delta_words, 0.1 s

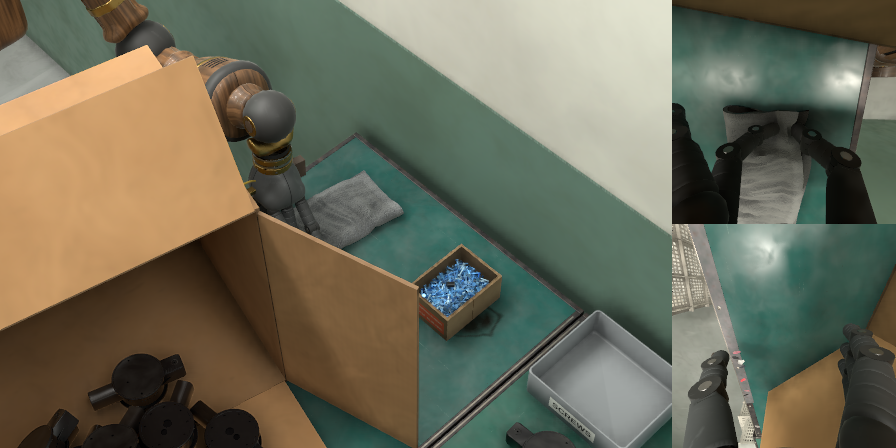R -650 1346 515, 0 100 0, 75 0 66, 126, tips 0 -75 145, 23 74 147, 0 74 147, -23 74 147. L -168 1394 1078, -3 99 -15, -59 11 80, 12, tips 0 17 145, 23 -103 129, 0 -13 146, -23 -101 130. Camera 2166, -4 79 62, 100 6 0

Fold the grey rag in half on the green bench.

R right 0 L right 2 near 1 tipnear 1 close 6t500496500i500501500m500502500r500498499
